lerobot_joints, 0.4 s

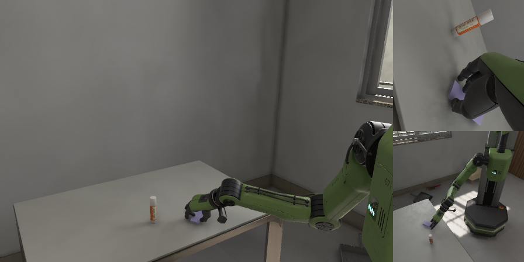R joints 6 34 99 -66 10, 517 -450 484, 1 -47 -88, 98 -17 10, 31, tips 16 44 122, 22 100 125, 4 82 125, -10 40 66. Torso joints 346. Camera 351 538 1101, 18 -94 -27, -98 -19 1
{"j1.pos": 5.6, "j2.pos": 34.4, "j3.pos": 98.6, "j4.pos": -66.3, "j5.pos": 10.1, "grip.pos": 33, "thumb_x.pos": 16.1, "thumb_y.pos": 44.4, "thumb_z.pos": 121.8, "index_x.pos": 21.6, "index_y.pos": 99.8, "index_z.pos": 125.2, "middle_x.pos": 3.9, "middle_y.pos": 81.7, "middle_z.pos": 125.0, "ring_x.pos": -10.0, "ring_y.pos": 40.4, "ring_z.pos": 66.0, "t1.pos": 346.2}

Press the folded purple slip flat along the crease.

{"j1.pos": 5.4, "j2.pos": 34.3, "j3.pos": 98.4, "j4.pos": -65.6, "j5.pos": 6.6, "grip.pos": 29, "thumb_x.pos": 17.0, "thumb_y.pos": 47.5, "thumb_z.pos": 120.8, "index_x.pos": 21.6, "index_y.pos": 98.8, "index_z.pos": 125.2, "middle_x.pos": 3.9, "middle_y.pos": 83.4, "middle_z.pos": 125.5, "ring_x.pos": -10.0, "ring_y.pos": 40.3, "ring_z.pos": 65.2, "t1.pos": 346.2}
